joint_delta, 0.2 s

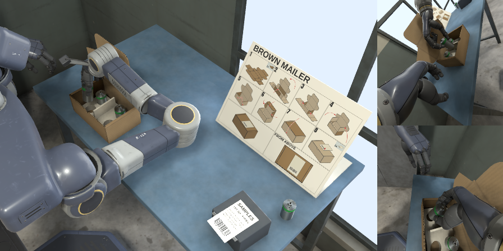R joints -2 88 -81 88 82 -60 36, 354 214 929, -26 13 -96, 49 87 -1, 26, tips 13 26 124, 23 67 125, 4 68 125, -10 43 56, -22 42 51. L joints 106 49 -46 111 99 -108 -55, 297 399 925, 24 -2 -97, -63 75 -18, 45, tips 15 -17 125, 24 -77 125, 6 -77 126, -10 -40 66, -21 -39 60. Torso joints 471. Base. Camera -82 -747 1864, 45 49 -75, 73 -68 0

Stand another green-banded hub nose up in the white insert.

R492463476484471532488485t505538483i497479493m501480491r500499500l501500500 L502495497502497500497501t500500500i500500500m500500500r500500500l500500500 T502 B500500500
